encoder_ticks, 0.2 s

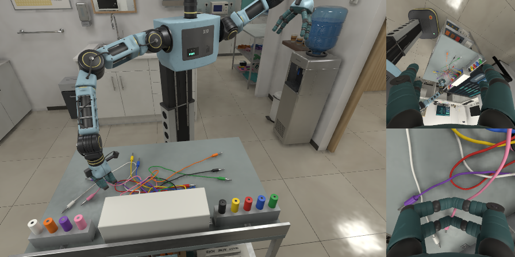R joints 15 85 -61 69 104 -46 -38, 290 -622 34, 0 0 -100, 97 25 0, 0, tips 19 -3 109, 19 6 110, -19 5 111, -19 -5 110. L joints 147 52 -124 87 -37 93 31, 452 225 546, -1 -40 -91, 100 -3 0, 112, tips 19 66 131, 19 -66 131, -19 -66 131, -19 66 131. Torso joints 867. Base. Camera 991 -684 734, -66 49 -57, 60 80 -1
2217,3015,1359,2831,3236,1524,1610,0,19,-3,109,19,6,110,-19,5,111,-19,-5,110,3716,2634,636,3034,1623,3110,2399,112,19,66,131,19,-66,131,-19,-66,131,-19,66,131,867,0,0,2048

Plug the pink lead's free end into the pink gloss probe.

2206,2991,1351,2831,3216,1554,1630,0,19,14,91,19,-18,78,-19,-20,78,-19,20,78,3716,2634,636,3034,1623,3110,2399,112,19,66,131,19,-66,131,-19,-66,131,-19,66,131,867,0,0,2048
